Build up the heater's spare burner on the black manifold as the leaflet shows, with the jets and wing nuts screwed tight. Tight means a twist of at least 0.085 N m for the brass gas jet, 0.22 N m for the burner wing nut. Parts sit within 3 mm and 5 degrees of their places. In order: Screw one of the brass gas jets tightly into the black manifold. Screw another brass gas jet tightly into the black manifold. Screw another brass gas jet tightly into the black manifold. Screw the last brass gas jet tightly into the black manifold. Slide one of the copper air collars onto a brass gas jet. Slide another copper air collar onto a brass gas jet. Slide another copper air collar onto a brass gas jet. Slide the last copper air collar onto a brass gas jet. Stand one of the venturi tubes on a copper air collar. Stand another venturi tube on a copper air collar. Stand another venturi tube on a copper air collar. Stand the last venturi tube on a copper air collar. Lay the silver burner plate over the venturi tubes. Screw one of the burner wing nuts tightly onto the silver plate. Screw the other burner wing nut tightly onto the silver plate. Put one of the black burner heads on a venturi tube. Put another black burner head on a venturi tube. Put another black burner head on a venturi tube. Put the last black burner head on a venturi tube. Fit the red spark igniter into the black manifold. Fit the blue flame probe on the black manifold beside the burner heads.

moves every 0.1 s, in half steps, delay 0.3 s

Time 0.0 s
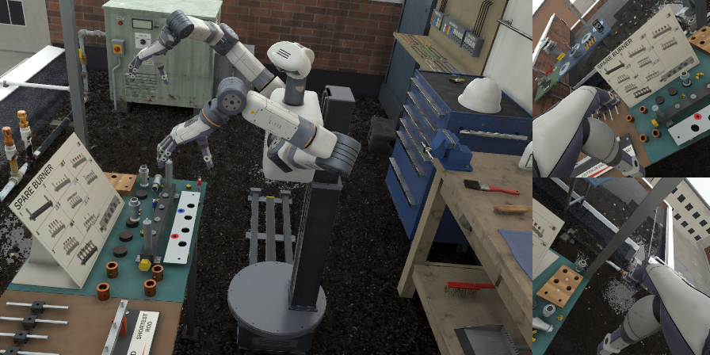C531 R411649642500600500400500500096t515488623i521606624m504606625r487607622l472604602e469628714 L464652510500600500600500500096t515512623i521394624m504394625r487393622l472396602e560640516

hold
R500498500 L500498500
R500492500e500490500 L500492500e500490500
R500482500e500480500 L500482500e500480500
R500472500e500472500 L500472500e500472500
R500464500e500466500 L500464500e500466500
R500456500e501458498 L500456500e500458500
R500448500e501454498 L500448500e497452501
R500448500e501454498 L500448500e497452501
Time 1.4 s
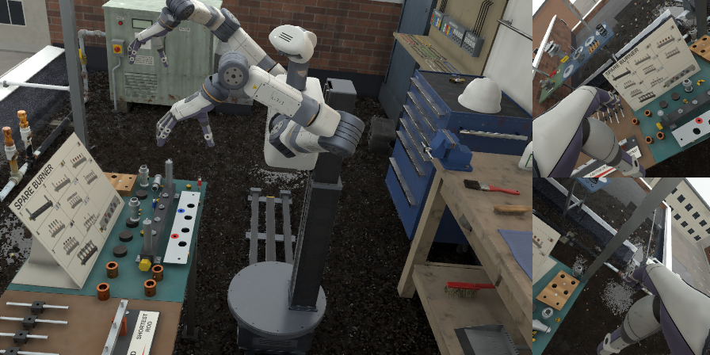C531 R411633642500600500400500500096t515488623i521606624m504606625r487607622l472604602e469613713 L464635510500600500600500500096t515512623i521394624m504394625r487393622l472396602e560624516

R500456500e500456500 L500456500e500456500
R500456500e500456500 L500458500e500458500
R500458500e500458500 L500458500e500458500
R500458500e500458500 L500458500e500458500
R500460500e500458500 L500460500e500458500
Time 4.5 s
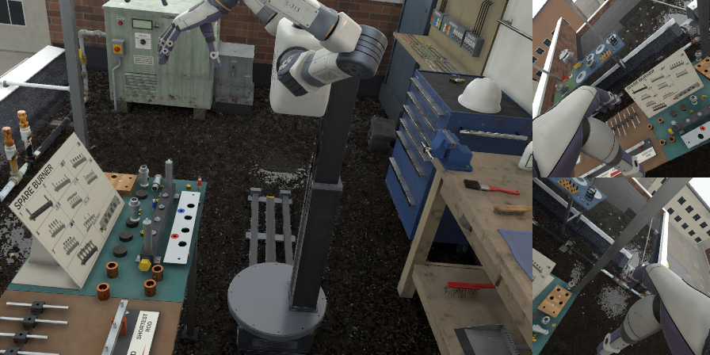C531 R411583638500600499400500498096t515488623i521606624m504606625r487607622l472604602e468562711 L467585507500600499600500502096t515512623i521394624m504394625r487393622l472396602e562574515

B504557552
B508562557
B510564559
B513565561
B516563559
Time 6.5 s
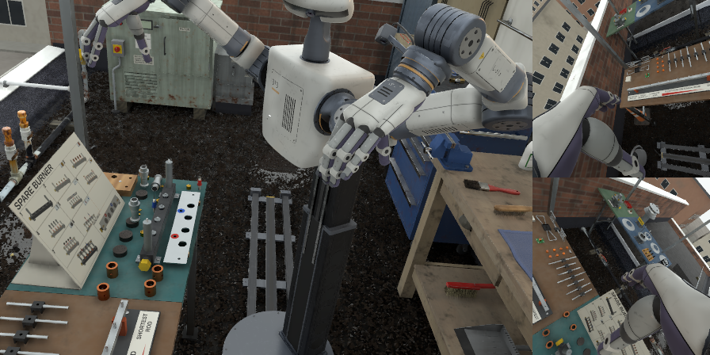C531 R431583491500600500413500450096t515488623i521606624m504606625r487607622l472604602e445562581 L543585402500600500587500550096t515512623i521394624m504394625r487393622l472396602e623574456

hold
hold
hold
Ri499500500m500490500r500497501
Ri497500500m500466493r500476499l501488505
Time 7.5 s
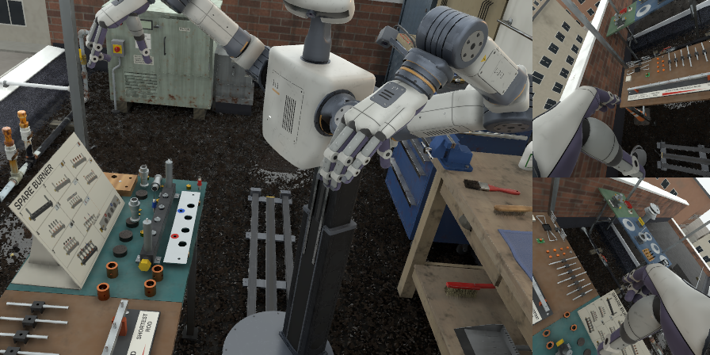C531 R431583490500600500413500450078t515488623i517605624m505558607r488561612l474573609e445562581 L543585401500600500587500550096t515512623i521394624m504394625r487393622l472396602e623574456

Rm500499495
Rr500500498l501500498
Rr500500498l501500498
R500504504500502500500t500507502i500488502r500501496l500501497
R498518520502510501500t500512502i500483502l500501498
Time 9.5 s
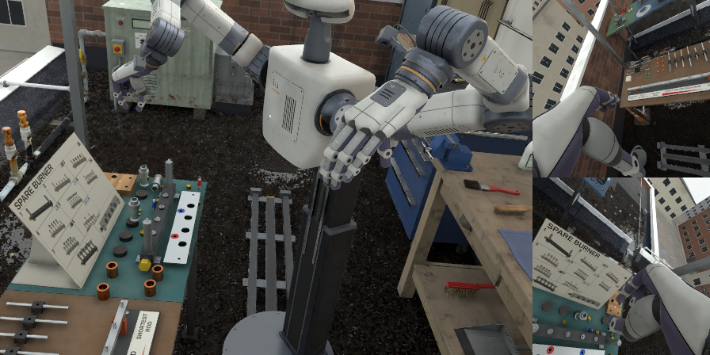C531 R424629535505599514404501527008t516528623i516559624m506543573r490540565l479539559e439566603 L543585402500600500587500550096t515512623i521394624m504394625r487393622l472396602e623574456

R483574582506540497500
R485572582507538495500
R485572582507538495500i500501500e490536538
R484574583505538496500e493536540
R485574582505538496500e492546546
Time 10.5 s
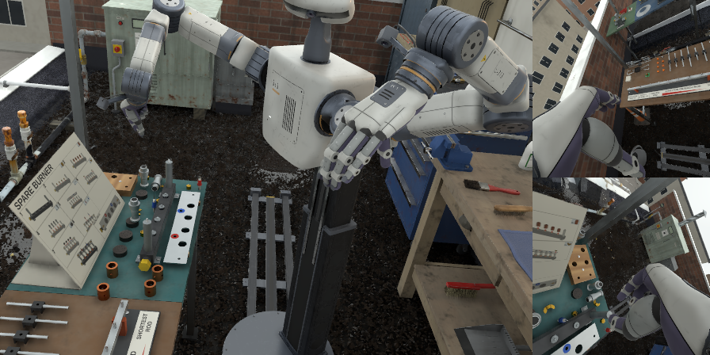C531 R416668579523596515444500583013t515527624i515566625m506543574r490540566l479539559e431587623 L543585402500600500587500550096t515512623i521394624m504394625r487393622l472396602e623574456

R485574582503538495500e507554543
R487574583503538495500e511556545
R487574583500538496500e513558542
R487574583500538496500e515552538
R485574582500538496500e515552534
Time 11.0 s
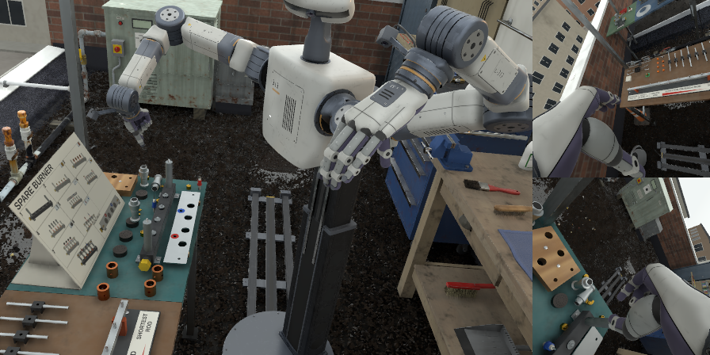C531 R413688600532594508476500597013t515527624i515566625m506543574r490540566l479539559e432600635 L543585401500600500587500550096t515512623i521394624m504394625r487393622l472396602e623574456

R486574580500538496500
R489572579500538496500e512546519
R489568575500534496500e509544512
R492558562500528496500
R494540543499520497500
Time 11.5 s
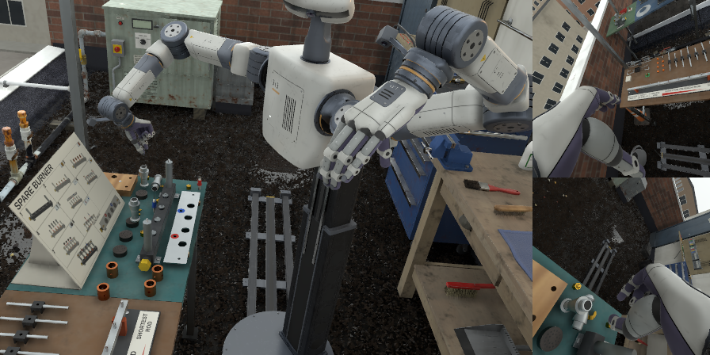C531 R410707621538593496511500599013t515527624i515566625m506543574r490540566l479539559e436614645 L543585402500600500587500550096t515512623i521394624m504394625r487393622l472396602e623574456

R495520520
R499506506500504500500
hold
hold
R504498500500506500500
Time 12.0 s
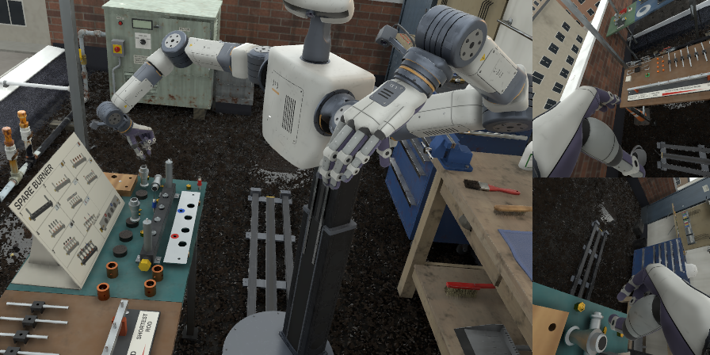C531 R408718633539591488530500595013t515527624i515566625m506543574r490540566l479539559e437622646 L543585402500600500587500550096t515512623i521394624m504394625r487393622l472396602e623574456

R509498501500516500500
R513498501500526500500
R514498504500532500500
R510498503500534500500
R505500503500534500500
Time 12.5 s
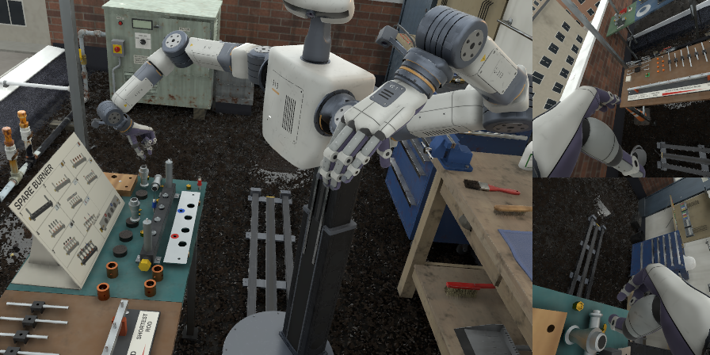C531 R409718633538591485538500592013t515527624i515566625m506543574r490540566l479539559e437622646 L543585402500600500587500550096t515512623i521394624m504394625r487393622l472396602e623574456

R498502503500534500500
R495502504500534500500
R492500502500536500500
R494500503500536500500
R494500503500534500500
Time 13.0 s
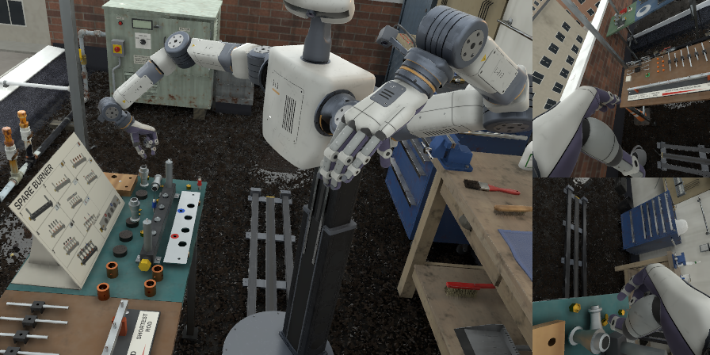C531 R411718633531591474564500577013t515527624i515566625m506543574r490540566l479539559e439623649 L543585402500600500587500550096t515512623i521394624m504394625r487393622l472396602e623574456

R495500501500534500500
R496500500500534500500
R496500500499532502500
R498500499499526502500
R500500500500520500500
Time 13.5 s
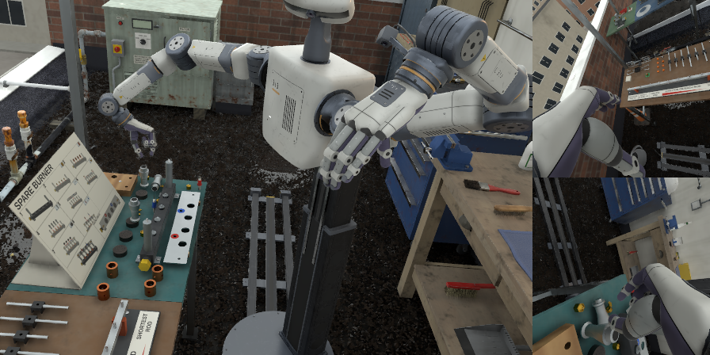C531 R409718633522591466585499552013t515527624i515566625m506543574r490540566l479539559e440625649 L543585402500600500587500550096t515512623i521394624m504394625r487393622l472396602e623574456

hold
hold
R500522500
R500544500500502500500
R500558500
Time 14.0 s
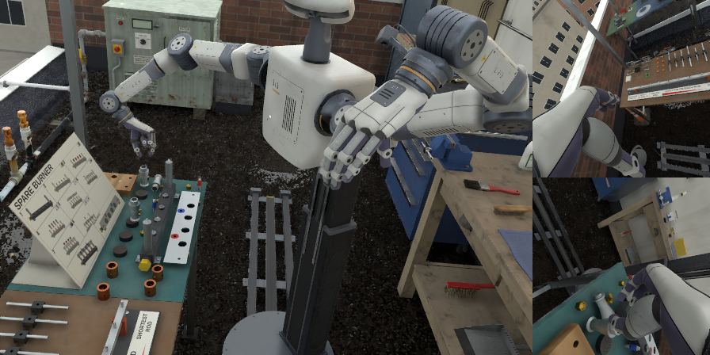C531 R408718633515592463593500536013t515527624i515566625m506543574r490540566l479539559e441625651 L543585402500600500587500550096t515512623i521394624m504394625r487393622l472396602e623574456

R500562500
R500564500e486538460
R499560502
R499550502
R502538501
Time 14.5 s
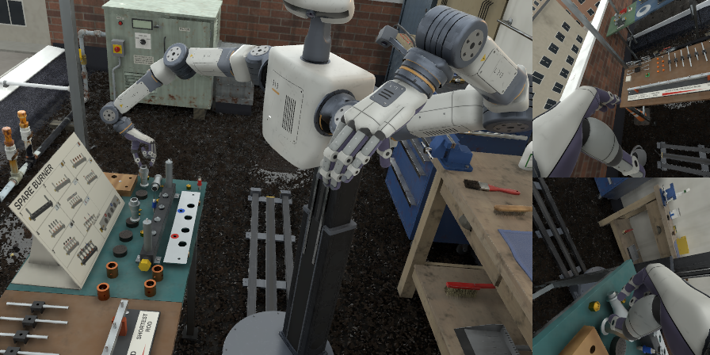C531 R408731633515591462593499535013t515527624i515566625m506543574r490540566l479539559e439632646 L543585402500600500587500550096t515512623i521394624m504394625r487393622l472396602e623574456

R500528500499502502500
R500520500
R500510500500500500500
hold
hold
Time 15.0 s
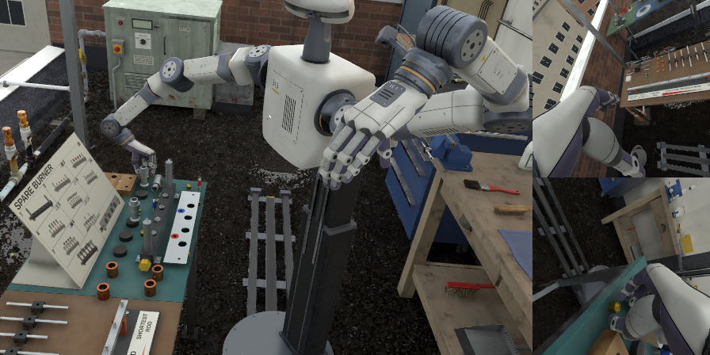C531 R408742633514591462594500535013t515527624i515566625m506543574r490540566l479539559e437641638 L543585402500600500587500550096t515512623i521394624m504394625r487393622l472396602e623574456

hold
Rt500505500i500495500
hold
Ri500495500
Rt500504500i501495500
Ri501495500
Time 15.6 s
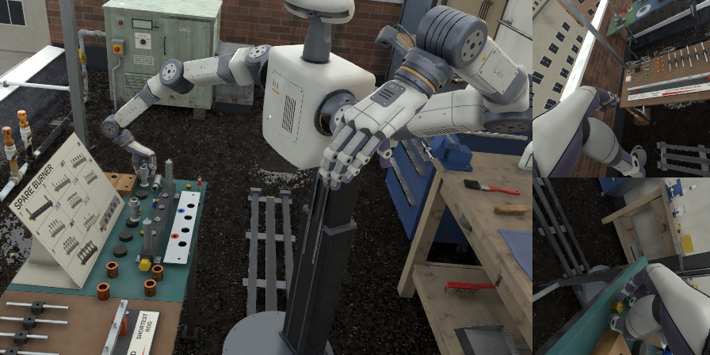C531 R408742633514591462594500535012t515528624i515566625m506543574r490540566l479539559e437643637 L543585402500600500587500550096t515512623i521394624m504394625r487393622l472396602e623574456

Rt500501499i500497499
Rt501507498i501493497m500500498r500500499l500500499
R500502500t502512496i502489496m500500497r500500497l501500497
R500488500t502515496i502488496m500500497
R502462501m500500497r500500497l501501497
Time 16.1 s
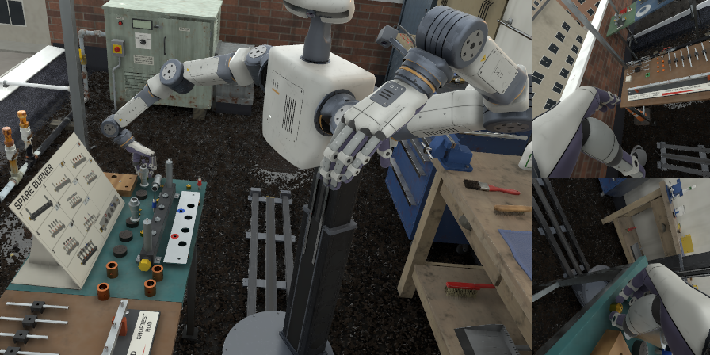C531 R408742633514591462594500535005t515531625i516560626m506543574r490540566l479539559e437643637 L543585402500600500587500550096t515512623i521394624m504394625r487393622l472396602e623574456

R509440501500490500500i502488496m500500497r500500497
R522430499500476500500i502487495m500500497r500500497l500500498
R530432492501466498500m500500497r500500497l500500498
R531438486501462498500
R527448474501460498500m500500497r500501497l500501498
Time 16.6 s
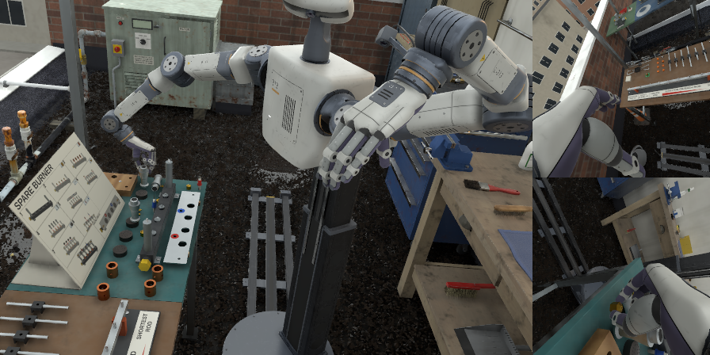C531 R409736633515591463593500538003t515533624i516559625m506544570r490540562l479540556e438636642 L543585402500600500587500550096t515512623i521394624m504394625r487393622l472396602e623574456

R520456461501460498500
R514462443501462498500i502488496m500500497l500501498
R509470429500462500500r499501499
R508480417498462499500e474490462
R510488411499462497500m500501498r500501499l500501499e466492446
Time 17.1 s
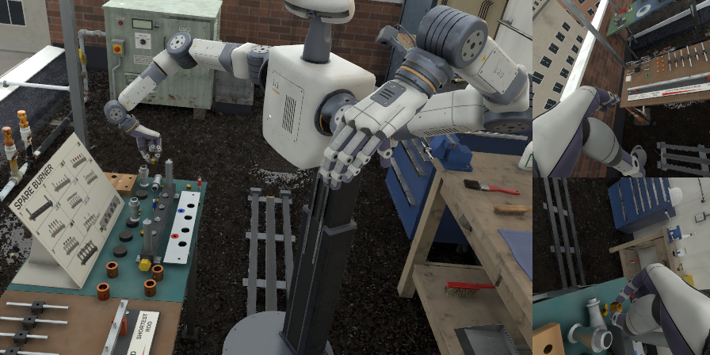C531 R416720628527592470575499566004t515533624i516559625m507544566r490541558l479541553e441623651 L543585402500600500587500550096t515512623i521394624m504394625r487393622l472396602e623574456

R511498409500462500500
R516508412500462500500
R522514421498462499500r499501499
R529520429498460499500
R538526441498462499500
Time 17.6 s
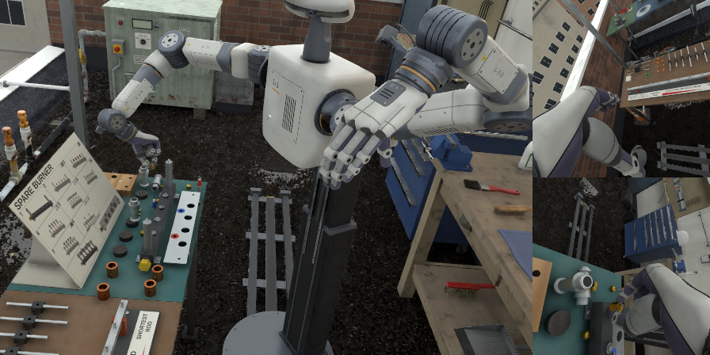C531 R419715607536592482547499588004t515533624i516559625m507545563r490542556l478542551e434621640 L543585402500600500587500550096t515512623i521394624m504394625r487393622l472396602e623573456

R549528454500462500500
R549526471500468500500
R546522485500474500500
R533516496500484500500
hold
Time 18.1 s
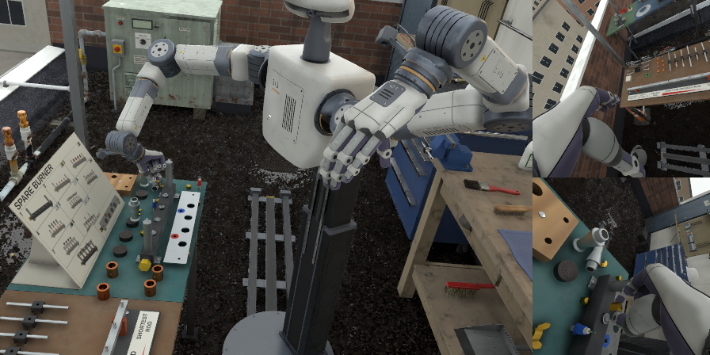C531 R428721591540591495514499599004t515533624i516559625m507545562r489543556l478542551e428625626 L543585402500600500587500550096t515512623i521394624m504394625r487393622l472396602e623574456

R502502501498498499500
hold
hold
R499502502
R499506502
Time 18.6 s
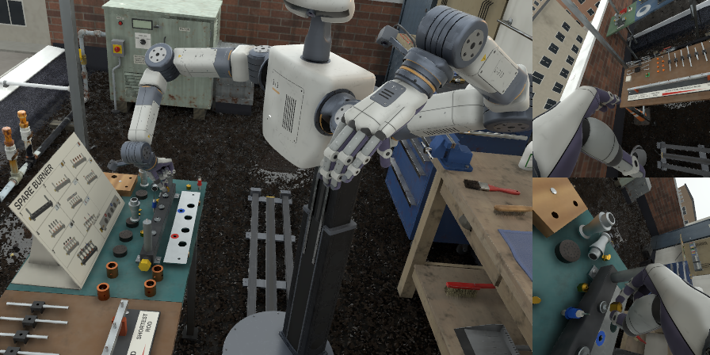C531 R435725589541591500501500600004t515533624i516559625m507545562r489543556l478542551e428627623 L543585402500600500587500550096t515512623i521394624m504394625r487393622l472396602e623574456

R499510502
R498512499
R498510499
R500508500
R500506500
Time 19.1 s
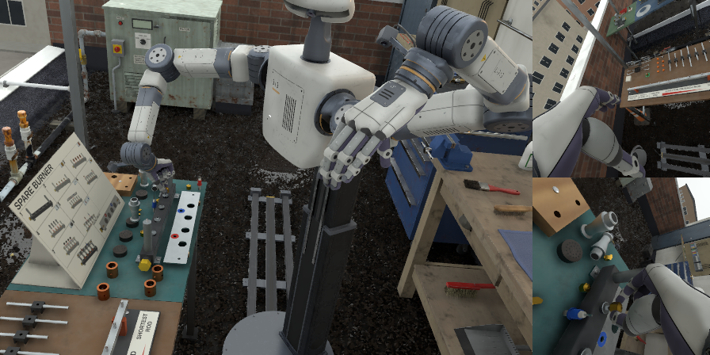C531 R435726589541591500501500600004t515533624i516559625m507545562r489543556l478542551e428627623 L543585402500600500587500550096t515512623i521394624m504394625r487393622l472396602e623574456

R500506500
hold
R500504500502502501500t504513496
R500504500502516501500e499496502
R501504503500530500500
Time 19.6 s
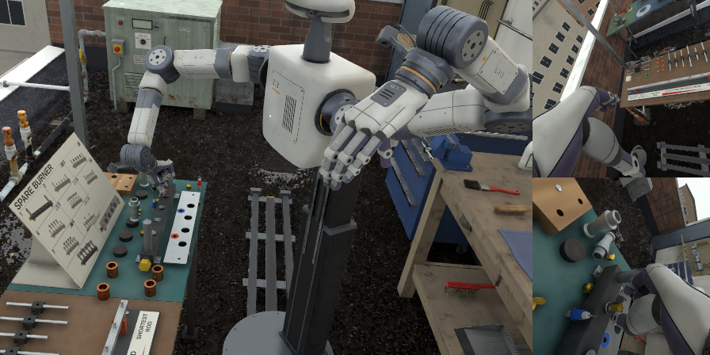C531 R434728589541591500501500600004t514533624i516559625m507545562r489543556l478542551e428629622 L543585402500600500587500550096t515512623i521394624m504394625r487393622l472396602e623574456

R501504503500538500500
R501502505500540500500
R501500505500540500500
R501500505500540500500
R500502504500540500500
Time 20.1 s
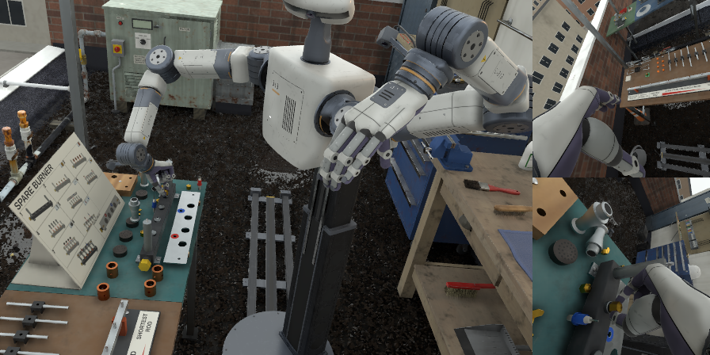C531 R435728589540591492521499598004t515532624i516559625m507545562r489543556l478542551e428629624 L543585401500600500587500550096t515512623i521394624m504394625r487393622l472396602e623574456

R500502504500540500500
R501500505500540500500
R502500504500538500500
R501500503500526500500
hold
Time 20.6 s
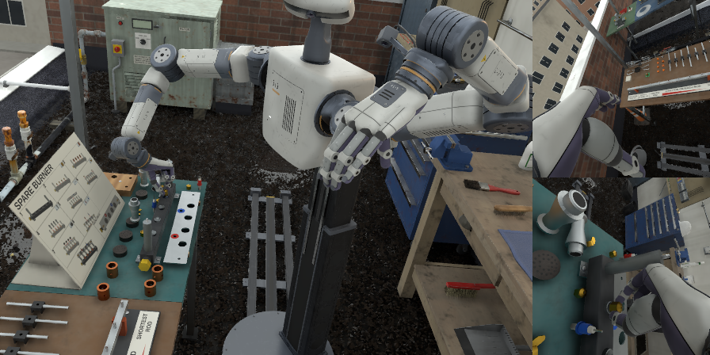C531 R435728589534591479554499584004t515532624i516559625m507545562r489543556l478542551e431629631 L543585401500600500587500550096t515512623i521394624m504394625r487393622l472396602e623574456

R499496502
R499492502
hold
hold
hold
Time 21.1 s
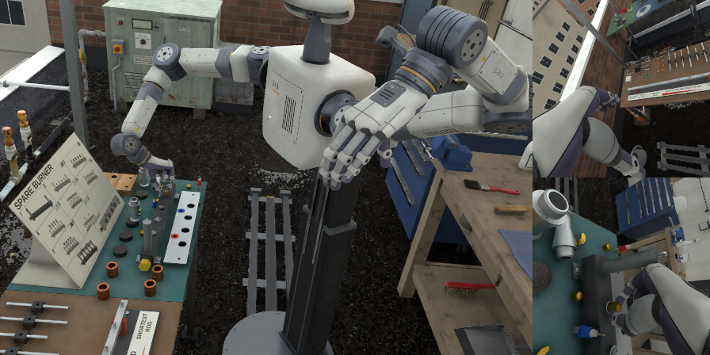C531 R435728589531592474566499575004t516532624i516558625m507545562r489543556l478542551e432630634 L543585401500600500587500550096t515512623i521394624m504394625r487393622l472396602e623574456

hold
R489496507504498505500t501511497i501492498
R479498513508498509500t500504499i500497499
R473498507511498513500t501499500i500501500
R479500493511500513500t501496501i500502500
R511500469511498513500t500495501i500505501m500498503r500500503l500498503e488494472
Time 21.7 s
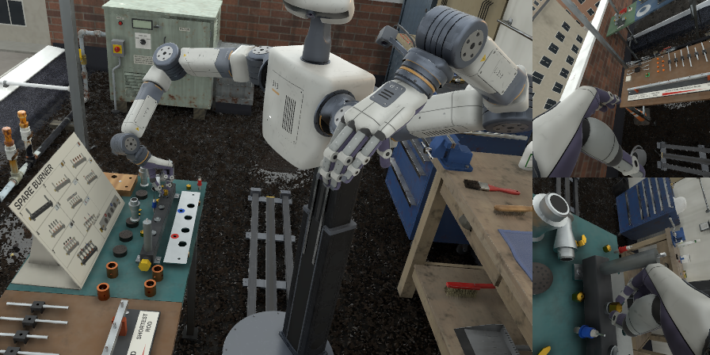C531 R434727590529593476566499576005t515533624i516560625m507545562r489543556l478542551e432629634 L543585401500600500587500550096t515512623i521394624m504394625r487393622l472396602e623574456

R544498456511498513500t499498500i499504500m500499507r500499503l500499503e487492470
R557498477509498512500l501498506
R544498507509498512500m500500506r501497504l501499504
R500498539509500512500m500500502l501499503
R461500544509500512500i500499500m500500502r500498503l501499502
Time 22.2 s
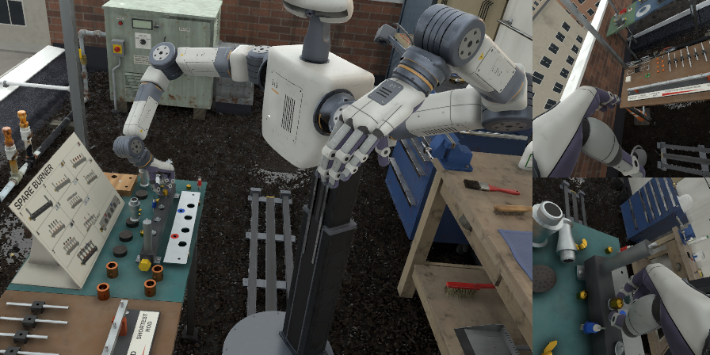C531 R435727586518597485565499576009t516530624i515566626m507543567r490542558l478541553e430628630 L543585402500600500587500550096t515512623i521394624m504394625r487393622l472396602e623574456

R450502519511500513500m500500502r500500502l500500502
R465502485512498511500t506506499
R504500454511498513500t502503500m499500502r500500502l500500501
R543498449509498512500t500501500m499500502r500500502
R556498479505500507500
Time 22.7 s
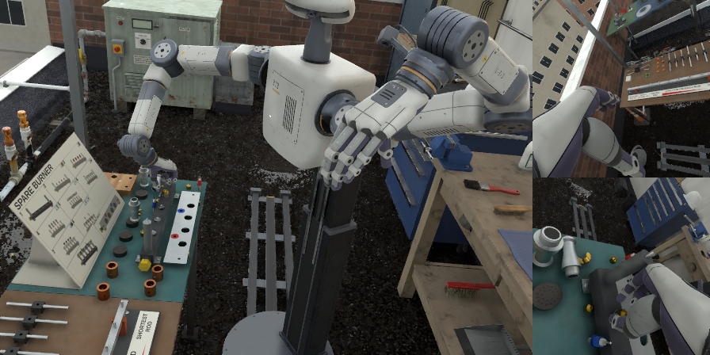C531 R432727592507600494564500577009t514529624i515563625m507543572r490539563l478539558e430626631 L543585402500600500587500550096t515512623i521394624m504394625r487393622l472396602e623574456

R541498512501500503500r500501501
R496502546r500501501
R458502550t500499500m500501501l500500501
R445502519e498490499
R460502486t509506500
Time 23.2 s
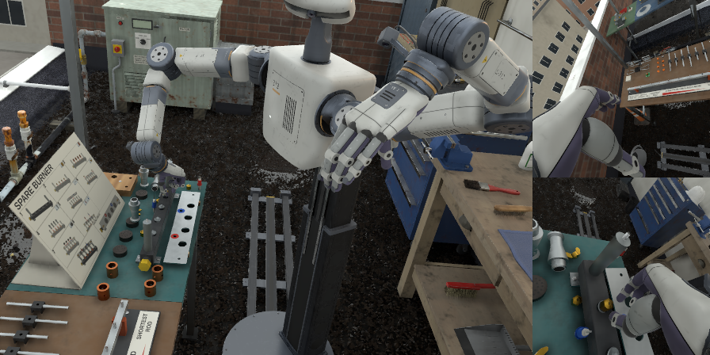C531 R439727588500600500563500578007t515531624i515564625m506543574r490540565l478539559e429627626 L544586401500600500587500550096t515512623i521394624m504394625r487393622l472396602e623574456

R503500455
R544500451t501501500
R554500482t499500500
R539498513
R497500545
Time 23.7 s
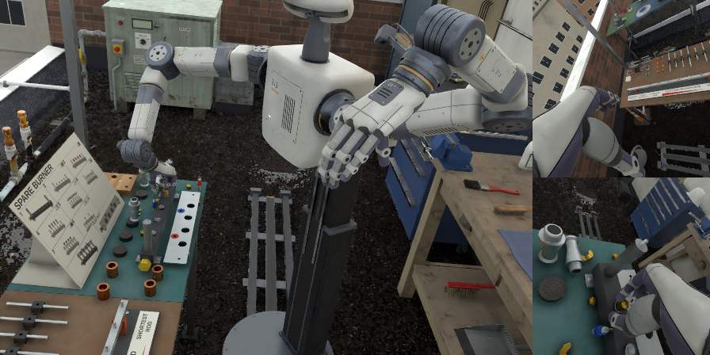C531 R432728588500600501563499577010t516530624i516566626m506544575r490540566l478539560e428626625 L543585402500600500587500550096t515512623i521394624m504394625r487393622l472396602e623574456

R457502547500500500500
R445502519e507510516
R460502486t508506499
R503500458
R541498452t501501500
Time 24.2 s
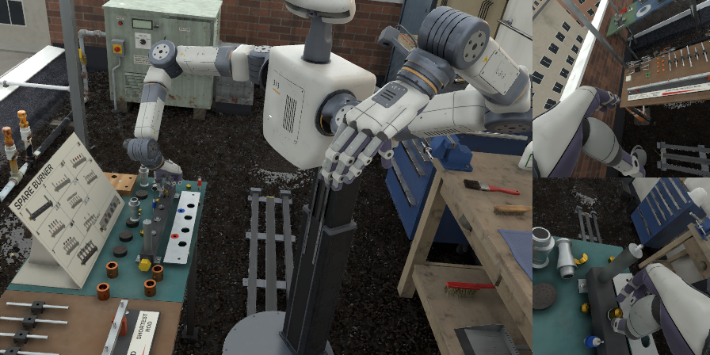C531 R434727592500600500563500578013t511525625i515563625m506544575r490540566l478539560e429626629 L544585401500600500587500550096t515512623i521394624m504394625r487393622l472396602e623574456

R555498481
R540498511t499500500
R496500544
R458502550
R445502519
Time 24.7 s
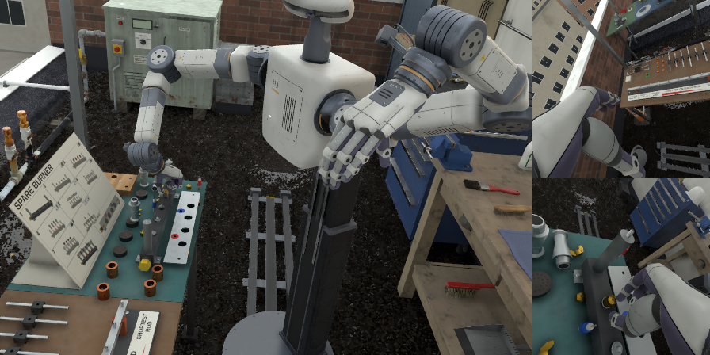C531 R438727586500600500563500578008t516530624i515564625m506544575r490540566l478539560e429629625 L543585401500600500587500550096t515512623i521394624m504394625r487393622l472396602e623574456

R460502486t508506500
R504500456
R543500453t501501500
R554500482e498502492
R539498513e503490515
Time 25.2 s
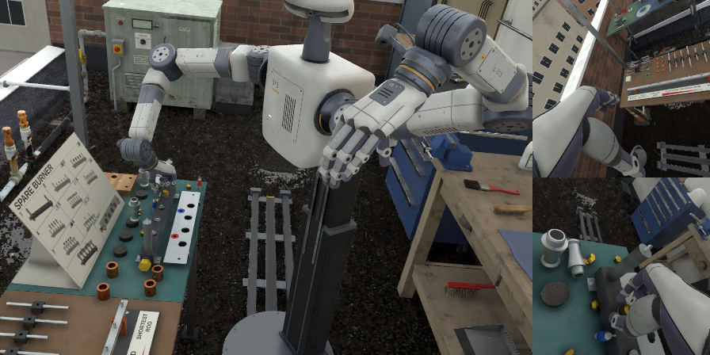C531 R430728589500600500563500578008t515530624i515563625m506544575r490540566l478539560e430628629 L543585402500600500587500550096t515512623i521394624m504394625r487393622l472396602e623574456

R496498544e509488533
R457502547
R445502519
R460502486t508506500
R503500455t502503500
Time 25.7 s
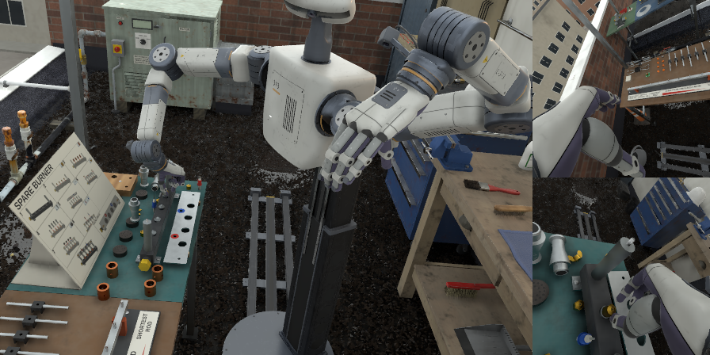C531 R437727590500600500563500578011t509527624i515563625m506544575r490540566l478539560e430628629 L544585401500600500587500550096t515512623i521394624m504394625r487393622l472396602e623574456

R543500453
R556500483t499500500
R540498514
R496500544
R457502547
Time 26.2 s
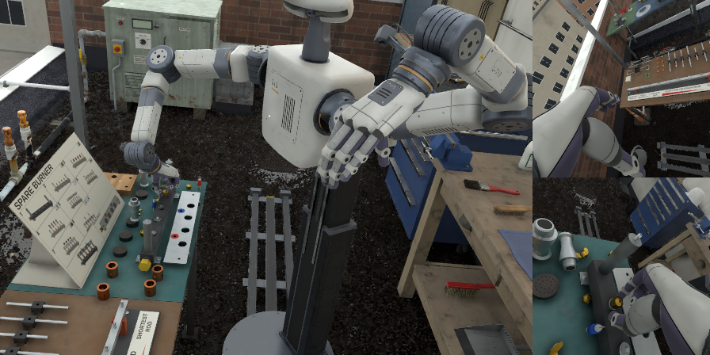C531 R436728585500600500563500578009t516531625i515567626m506544575r490540566l478539560e429629625 L543585402500600500587500550096t515512623i521394624m504394625r487393622l472396602e623574456

R445502519
R460502486t509506499
R503500455t503503499
R543500453e489504466
R554498482t499500500
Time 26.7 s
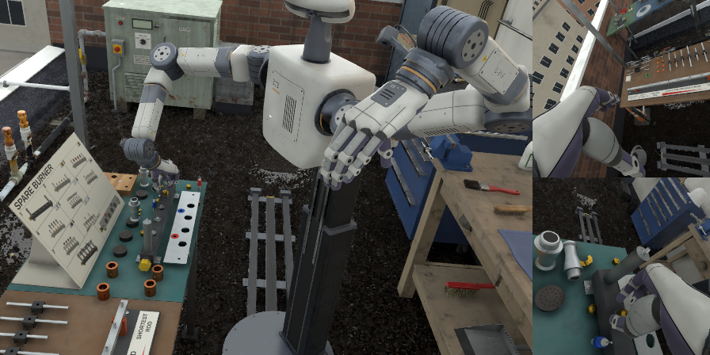C531 R431728591500600500563500577009t514529625i515563625m506544575r490540566l478539560e430628630 L543585402500600500587500550096t515512623i521394624m504394625r487393622l472396602e623574456

R539496513
R496500544
R458502550
R445502519
R460502486t509506500
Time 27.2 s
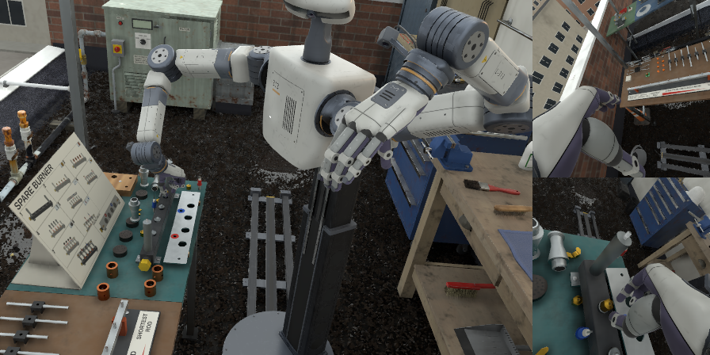C531 R439728588500600500563500578008t515531624i515563625m506544575r490540566l478539560e429629627 L544585401500600500587500550096t515512623i521394624m504394625r487393622l472396602e623574456

R503502455t503503500
R543500453
R555498481
R539498513t499500500
R496500544
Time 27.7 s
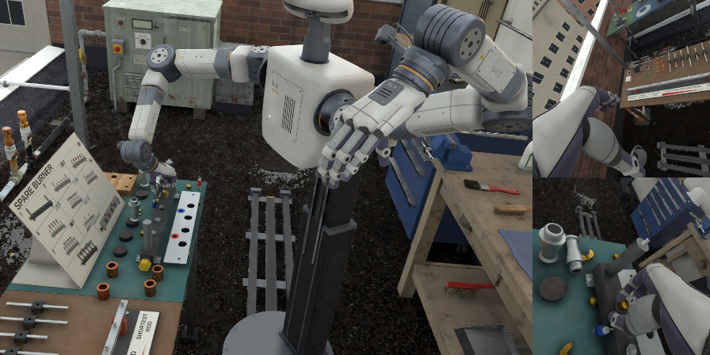C531 R432728588500600501563499577010t516530624i516566626m506544575r490540566l478539560e429629626 L543585402500600500587500550096t515512623i521394624m504394625r487393622l472396602e623574456

R458502550
R445502519e499490502
R461502487t508506499
R503500455
R543500453t501501500
